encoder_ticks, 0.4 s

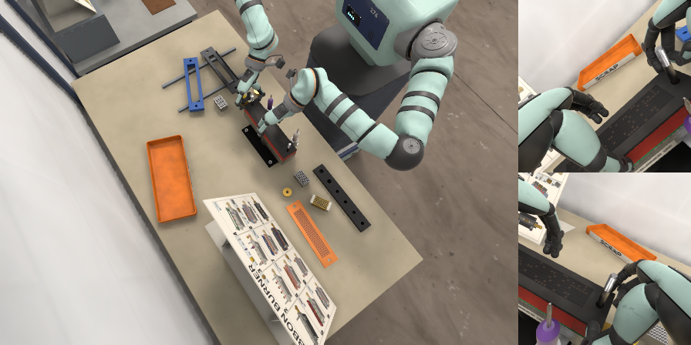R joints 100 48 -93 111 -147 56 -83, 517 18 101, -2 44 -90, 100 6 0, 29, tips 13 10 91, 13 68 92, 5 36 60. L joints 80 57 -66 121 77 -99 117, 512 116 111, 6 -7 -100, -100 -6 -5, 57, tips 13 -5 105, 18 -74 105, 3 -75 105. Torso joints 223. Base. Camera 782 453 940, -18 -26 -95, -85 52 2
3187,2589,995,3308,376,2689,1107,29,13,10,91,13,68,92,5,36,60,2954,2701,1299,3423,2929,921,3382,57,13,-5,105,18,-74,105,3,-75,105,223,0,0,2048

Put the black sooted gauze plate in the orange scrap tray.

3191,2590,996,3309,381,2690,1105,14,13,16,90,14,62,90,5,36,58,2954,2701,1299,3424,2930,921,3383,58,13,-5,105,18,-74,105,3,-74,105,223,0,0,2048
